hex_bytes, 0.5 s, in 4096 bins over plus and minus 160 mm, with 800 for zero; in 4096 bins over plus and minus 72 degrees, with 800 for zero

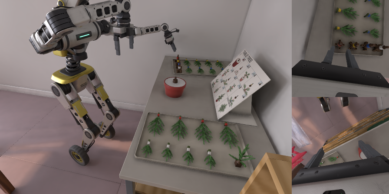R -107 291 880, 0 100 0, 49 0 87, 110. L 261 478 1459, 49 87 -12, -22 -1 -98, 36. Base. Camera 1376, 1 56 83, 100 -1 0

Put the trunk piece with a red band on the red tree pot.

8008008008008008000007EE80885D800800800AC2800800800
